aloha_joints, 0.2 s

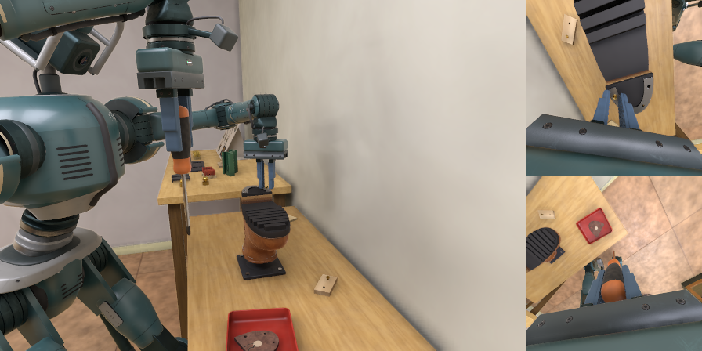R joints 123 36 -91 94 -61 105 -124, 421 -151 408, 0 1 -100, 10 -99 -1, 27. L joints 96 63 -87 112 -84 97 140, 414 282 230, 0 0 -100, -100 0 0, 16. Torso joints 329. Base. Camera 685 -585 469, -30 93 -23, 95 30 -3
[1.669, 1.100, -1.512, 1.961, -1.470, 1.692, 2.437, 0.15, 2.143, 0.633, -1.591, 1.645, -1.071, 1.840, -2.168, 0.25, 0.329, 0.000, 0.000, 0.000]

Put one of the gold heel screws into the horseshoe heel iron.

[1.669, 1.100, -1.512, 1.961, -1.470, 1.693, 2.437, 0.18, 2.143, 0.633, -1.591, 1.645, -1.071, 1.841, -2.168, 0.00, 0.329, 0.000, 0.000, 0.000]
